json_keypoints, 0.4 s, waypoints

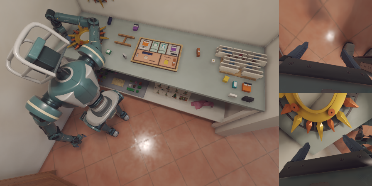R 508 -322 953, 1 -1 -100, -98 22 -2, 110. L 96 375 295, -1 1 -100, 0 -100 -1, 110. Base. Camera -559 97 1796, 25 -32 -91, -85 -53 -5
{"right": {"points": [506.5, -321.0, 1072.7, 571.7, -336.2, 953.7, 444.8, -308.0, 951.7]}, "left": {"points": [96.4, 373.5, 414.7, 95.6, 309.8, 294.0, 95.4, 439.8, 295.4]}, "base": [0.0, 0.0, 0.000]}

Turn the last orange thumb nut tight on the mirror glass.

{"right": {"points": [495.3, -293.5, 1072.7, 554.5, -264.5, 953.2, 438.7, -323.5, 952.2]}, "base": [-0.9, -0.3, 0.000]}
